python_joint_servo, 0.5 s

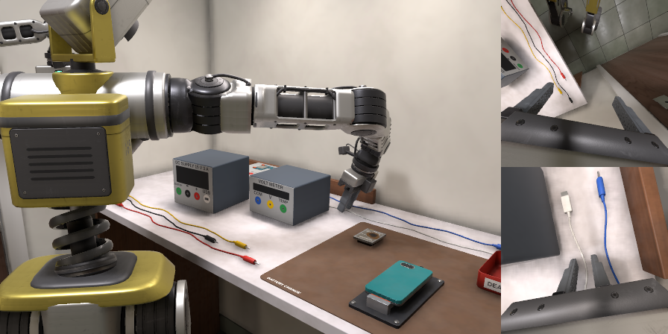R joints 109 95 -133 72 -61 58 106, 336 -595 15, 29 24 -93, 64 -77 0, 25. L joints 118 42 -93 110 -65 97 -111, 377 146 282, 0 0 -100, 0 100 0, 110. Torso joints 385. Base. Camera -759 -220 435, 96 -9 -26, -10 -100 0
right.servo_j([1.903, 1.661, -2.326, 1.257, -1.059, 1.021, 1.843])
right.gripper.move(0.025)
left.servo_j([2.057, 0.729, -1.630, 1.920, -1.138, 1.693, -1.932])
left.gripper.move(0.110)
torso.move(0.385)
base.move(0.000, 0.000, 0.000)

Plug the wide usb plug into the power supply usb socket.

right.servo_j([1.905, 1.678, -2.313, 1.257, -1.072, 1.035, 1.838])
right.gripper.move(0.000)
